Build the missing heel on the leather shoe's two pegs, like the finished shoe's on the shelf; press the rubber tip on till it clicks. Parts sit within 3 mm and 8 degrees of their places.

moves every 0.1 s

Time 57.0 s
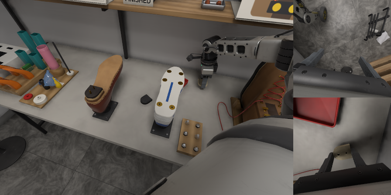C551 R577625379514599496524500597053e593542319 L367600192500600500415500447110e406499153 E468550

hold
hold
hold
R497500491500504500500
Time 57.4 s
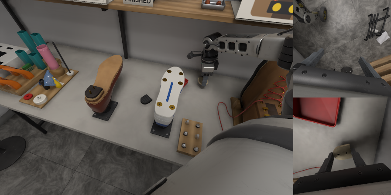C551 R577623379514599496524500597053e593542319 L367600192500600500415500447110e406499153 E468550

R493500481500510501500
R489498466501516502500
R484494455501521502500
R482485452500521502500
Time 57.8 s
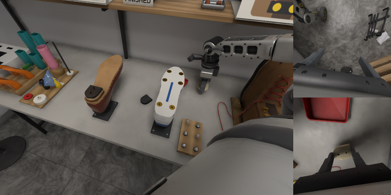C551 R572622366512599495545499589053e601538313 L367600192500600500415500447110e406499153 E468550

R481475456500518502500
R481464465500513501500
R482456474500507501500
R482451482
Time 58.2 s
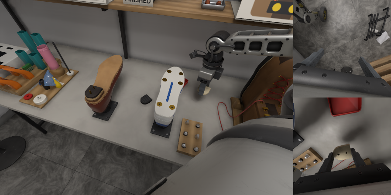C551 R564608350509599494561499579053e608531305 L367600192500600500415500447110e406499153 E468550

R481449488
R477449493499498500500
R472451497500496501500
R465457500501496502500
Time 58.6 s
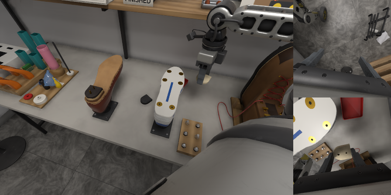C551 R555586346508600494560500580053e608529306 L367600192500600500415500447110e406499153 E468550

R459463503501497503500
R452472505501497503500e473506531
R448481506502497503500
R445489506502497502500
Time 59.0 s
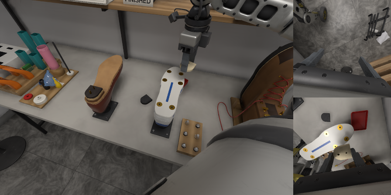C551 R535574348504600497556500583053e596532318 L367600192500600500415500447110e406499153 E468550

R444496506502497502500
R444500505501496502500
R444504503500496501500
R445507502500495499500e452504520
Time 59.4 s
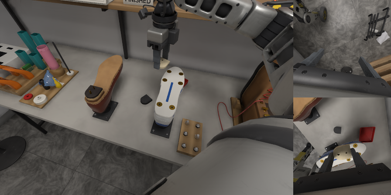C551 R511573350502600498552501586053e577536330 L367600192500600500415500447110e406499153 E468550

R445509500499494499500e449496517
R446510499499493498500e448494513
R447511498499493497500
R447513498499492497500
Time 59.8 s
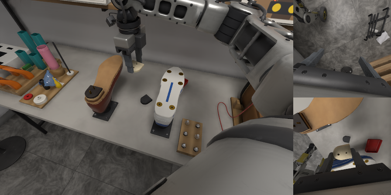C551 R488578349507600496543500590053e553535335 L367600192500600500415500447110e406499153 E468550

R449513497498492496500
R454512497499493496500
R461510498499494497500
R473507499499496498500
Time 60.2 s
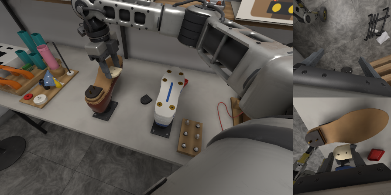C551 R468583348513599495533501594053e530535334 L367600192500600500415500447110e406499153 E468550

R484505499500497499500
hold
hold
R500500500
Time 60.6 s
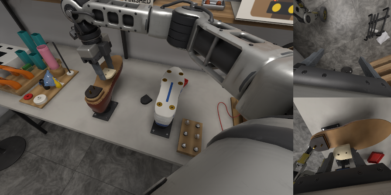C551 R464584348514599495531500595053e525535332 L367600192500600500415500447110e406499153 E468550

hold
R498500498
R488501485
R477502472
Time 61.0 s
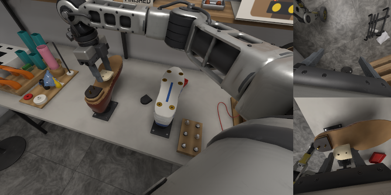C551 R460584343514599495531500595053e524535332 L367600192500600500415500447110e406499153 E468550

R473503469
R477502473
R484502481
R490501488
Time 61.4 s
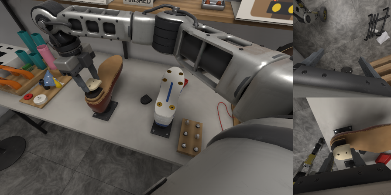C551 R452585333514599495531500595053e516536328 L367600192500600500415500447110e406499153 E468550

R495503494
R499505498
R500506500
R501507501
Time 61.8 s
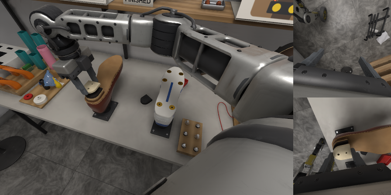C551 R451587332514599495531500595053e515537328 L367600192500600500415500447110e406499153 E468550

R500507500
R500507500
hold
hold
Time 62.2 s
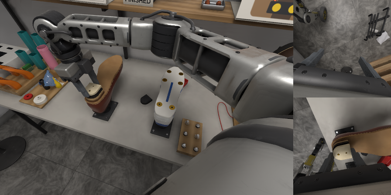C551 R451590332514599495531500595053e515538328 L367600192500600500415500447110e406499153 E468550

hold
R499503501
R499505501
R499505501
hold
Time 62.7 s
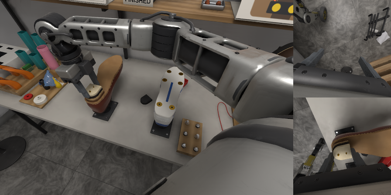C551 R451591332514599495531500595053e515539327 L367600192500600500415500447110e406499153 E468550

hold
R499501501500500500523
hold
hold
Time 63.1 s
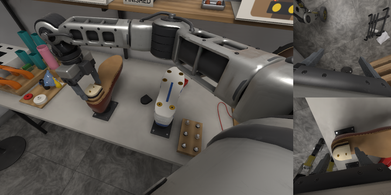C551 R451591332514599495531500595076e515539327 L367600192500600500415500447110e406499153 E468550

hold
R500498500
R500494500
R501488500
R509479502500503501500
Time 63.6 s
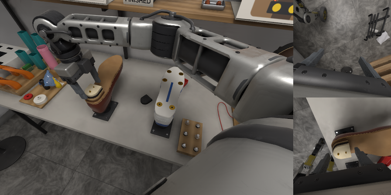C551 R451589332514599495531500595076e515538328 L367600192500600500415500447110e406499153 E468550

R519474505501506502500e523482512
R533483508501510502500e538485516
R543498510500514501500e547498514
R545513512499517500500
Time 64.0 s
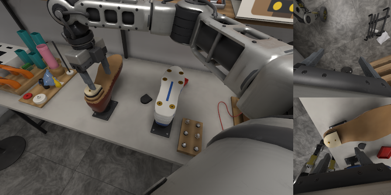C551 R464582335511599494544500590076e529534334 L367600193500600500415500447110e406499153 E468550

R542522514500519500500
R538529517501522500500
R535529520501523501500
R533531520501519501500
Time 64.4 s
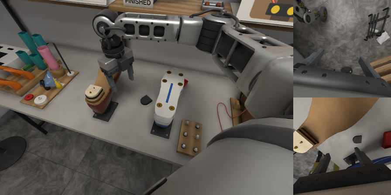C551 R480594343508599492570500572076e547540335 L367601192500600500415500447110e406500153 E468550

R532533520500514500500
R530536518499509499500
R528539516499505499500
R524540512498503499500
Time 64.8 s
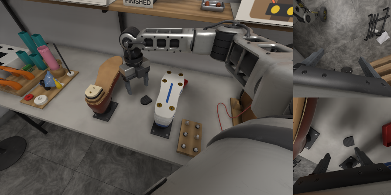C551 R492607350507599490580500561076e557546333 L367601192500600500415500447110e406499153 E468550

R520537509498501498500
R513528506
R506517503
R502508500500500500500
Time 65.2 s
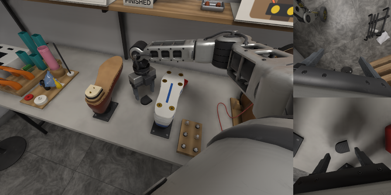C551 R499622353509599488580500559076e559551332 L367601192500600500415500447110e406499153 E468550

hold
hold
hold
R500510499500496500500
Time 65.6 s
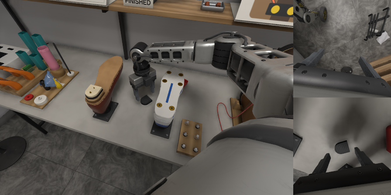C551 R499623353509599488580500560076e559551332 L367601192500600500415500447110e406499153 E468550

R500520498500492500500
R500521498
R500514499500498500500
R500508499
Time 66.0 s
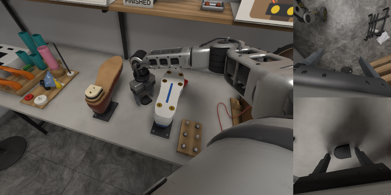C551 R499630352510599488576500565076e557554331 L367601192500600500415500447110e406499153 E468550

R501505499
R501503500
hold
hold
hold
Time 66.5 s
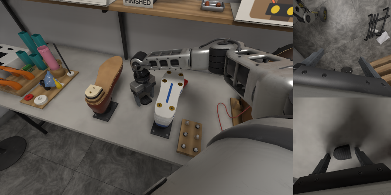C551 R500632352510599489576500565076e557554331 L367601192500600500415500447110e406499153 E468550

R499500500500500500460
R500500500500500500460
R500500500500500500460
R500500500500500500490
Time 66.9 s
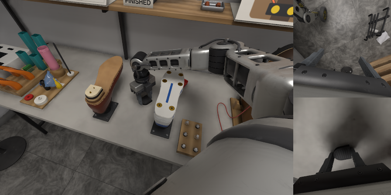C551 R500632352510599489576500565051e557554331 L367601192500600500415500447110e406499153 E468550

R500497500500500500490
R500491501500500500490
R499485501
R499481501
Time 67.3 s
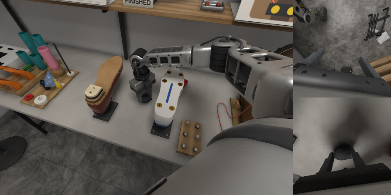C551 R499627353510599489576500565051e558553331 L367601192500600500415500447110e406499153 E468550

R499484501
hold
hold
hold
hold
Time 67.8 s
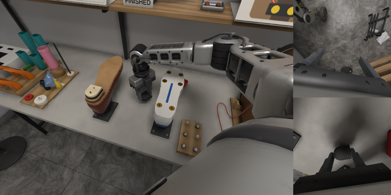C551 R499624353510599489576500565051e558551332 L367601192500600500415500447110e406499153 E468550

R497493499501502501500
R494484499501503501500
R490472500502505502500
R487462498503506502500
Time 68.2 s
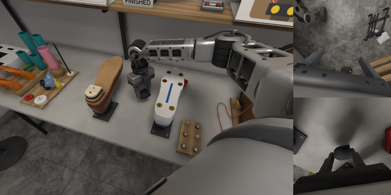C551 R497618353507599490578500562051e559549332 L367601192500600500415500447110e406499153 E468550

R485456495503504502500
R484455493502499501500
R482456490500491500500
R480458488498485499500
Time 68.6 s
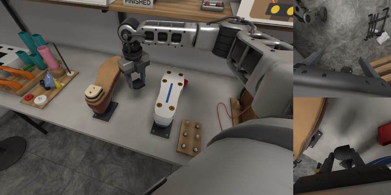C551 R490599350506600493577500564051e556542334 L367601192500600500415500447110e406499153 E468550

R476460489498482499500
R472462493499481499500
R466468497500480500500
R462476501500481500500
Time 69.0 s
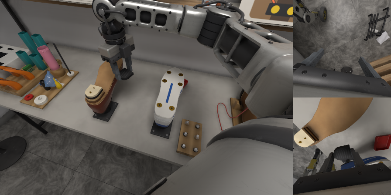C551 R478582346509599494556500583051e544535335 L367601192500600500415500447110e406499153 E468550

R462494503500480499500
R466510505499481497500
R478515504499486497500
R489511503500492498500
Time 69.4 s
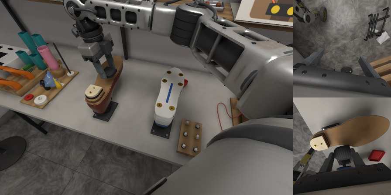C551 R465583347513599494535501594051e527534333 L367601192500600500415500447110e406499153 E468550

R496506501
R499503500500499500500
R500501500
hold
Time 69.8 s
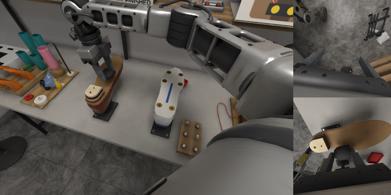C551 R463585348515599495530500595051e525534332 L367601192500600500415500447110e406499153 E468550

R498500498
R488501485
R477502472
R474502469
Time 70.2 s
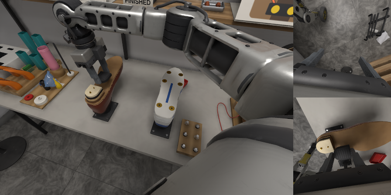C551 R458585342515599495530500595051e521535331 L367601192500600500415500447110e406499153 E468550

R478502473
R485502481
R491502488
R495503494
